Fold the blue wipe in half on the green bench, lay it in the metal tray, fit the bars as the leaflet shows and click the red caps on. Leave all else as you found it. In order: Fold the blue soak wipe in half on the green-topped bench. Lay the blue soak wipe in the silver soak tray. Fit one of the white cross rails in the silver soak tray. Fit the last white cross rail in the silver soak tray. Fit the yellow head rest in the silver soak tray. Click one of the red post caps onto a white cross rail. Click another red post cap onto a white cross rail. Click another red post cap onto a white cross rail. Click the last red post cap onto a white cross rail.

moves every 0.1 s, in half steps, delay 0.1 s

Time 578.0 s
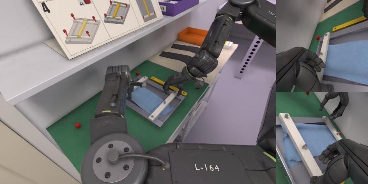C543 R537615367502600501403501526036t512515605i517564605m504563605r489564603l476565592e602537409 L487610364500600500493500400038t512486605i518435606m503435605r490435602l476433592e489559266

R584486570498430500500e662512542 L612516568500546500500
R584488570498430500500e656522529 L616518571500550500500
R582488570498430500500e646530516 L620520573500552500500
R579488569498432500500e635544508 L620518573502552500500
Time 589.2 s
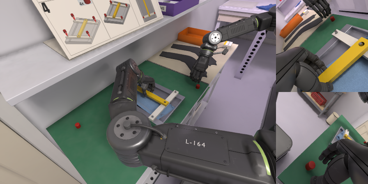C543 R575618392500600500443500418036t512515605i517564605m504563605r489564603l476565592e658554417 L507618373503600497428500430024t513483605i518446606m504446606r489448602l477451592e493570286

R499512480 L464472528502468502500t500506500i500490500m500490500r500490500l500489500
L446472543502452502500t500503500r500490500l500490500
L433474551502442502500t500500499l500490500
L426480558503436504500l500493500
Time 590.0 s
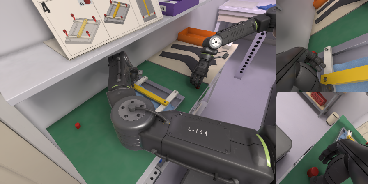C543 R575621389500600500442500418036t512515605i517564605m504563605r489564603l476565592e656555417 L488612388503600499477500403037t513485604i518436606m503436606r489436602l477435592e495565293

R500498498500500500500 L431528553501438506500
L433536551501440506500
L439536548503446506500
L451530538503456504500
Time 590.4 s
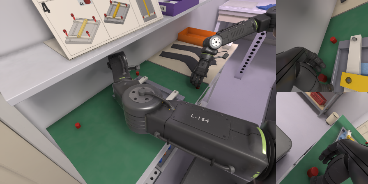C543 R575620389500600500442500418036t512515605i517564605m504563605r489564603l476565592e657555417 L477617397501600499511499401036t513485604i518437606m504436606r489436602l477435592e500564302

L465522526501468504500
L480512513
L490506503500490502500
hold
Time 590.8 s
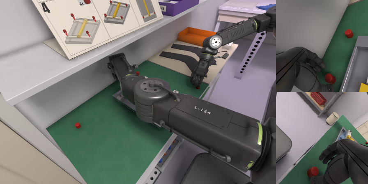C543 R575620389500600500442500418036t512515605i517564605m504563605r489564603l476565592e657555417 L471620402500600500528500404036t513485604i518437606m503436606r489436602l477435592e506567311

hold
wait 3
L504498497
hold
L503498495
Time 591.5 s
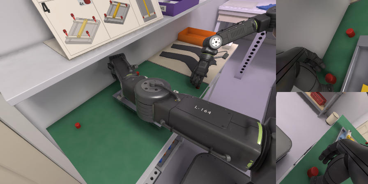C543 R575620389500600500442500418036t512515605i517564605m504563605r489564603l476565592e657555417 L471621402500600500529500404036t513485604i518437606m503436606r489436602l477435592e506567312

hold
hold
hold
R502504500t500504499i500498500m500498500r500496500l500496500
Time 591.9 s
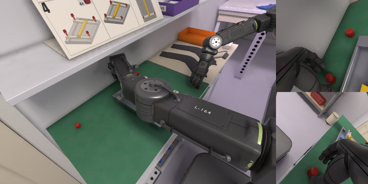C543 R575620389500600500442500418036t512515605i517564605m504563605r489564603l476565592e657555417 L471621402500600500529500404036t513485604i518437606m503436606r489436602l477435592e506567312

R502510500t500506499i500496500m500496500r500494500l500494500
R502520500t500506500
R502528500i500496500m500496500r500494500l501495500
R502526498t500503500i500496500m500496500r500494500l501495500
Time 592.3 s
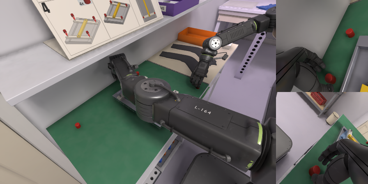C543 R575623389500600500442500418027t512520604i517560605m504560605r489559603l476560592e656555417 L471621402500600500529500404036t513485604i518437606m503436606r489436602l477435592e506567312

R502518498t500504500m500496500r500494500l500495500
Rt500505500i501496501m500496501r500494500l500495500
Ri501496500m500496500r500494500l500495500
R500500498t500505500i500495500m500495500r500494499l500495500
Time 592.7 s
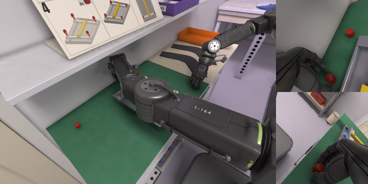C543 R575626389500600500442500418018t512524605i518556606m504555605r489551603l477554592e656557418 L471621402500600500529500404036t513485604i518437606m503436606r489436602l477435592e506567312

Rt500505500i500494500m500495500r500494499l500495500
R497498496t500500499m499500500r500494500l500495500
R495496495t500505498i500499499m500499499r500501500l500499500
R482486489t501511496i499497498m500498498l500501500
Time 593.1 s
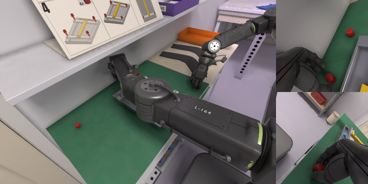C543 R575626389500600500442500418015t512525605i518552606m503553606r489544602l477548592e656557418 L471621402500600500529500404036t513485604i518437606m503436606r489436602l477435592e506567312

R465474481t501513497i499497498m500497499e459478508
R445458472t501511497i500495498
R427448463m500496499
R412448455t500508498i500494498
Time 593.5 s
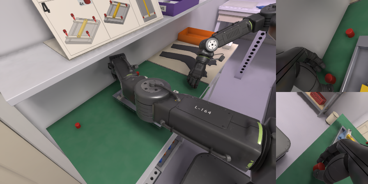C543 R569621386500600500442500418013t513528604i518553605m503554606r489548602l477549592e650554419 L471621402500600500529500404036t513485604i518437606m503436606r489436602l477435592e506567312

R399456451m501495498
R391468446t500509497e374474497
R388480444t501511497i499494499e371480490
R406488452t501513496i499493498m500495498e393484486
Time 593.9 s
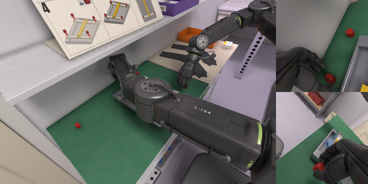C543 R553615379501600500442501418013t513528604i518553605m504554606r489548602l477549592e634549420 L471621402500600500529500404036t513485604i518437606m503436606r489436602l477435592e506567312

R429494462m500494498e419494486
R460496478e454498491
hold
Rt500511497i500494498m500495498
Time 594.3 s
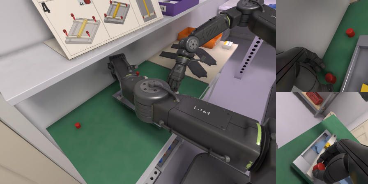C543 R541614373501600500442500418012t513528604i517553605m503554606r489548602l477549592e619547418 L471621402500600500529500404036t513485604i518437606m503436606r489436602l477435592e506567311

Rt500509497i500495498
hold
hold
Rm501496498
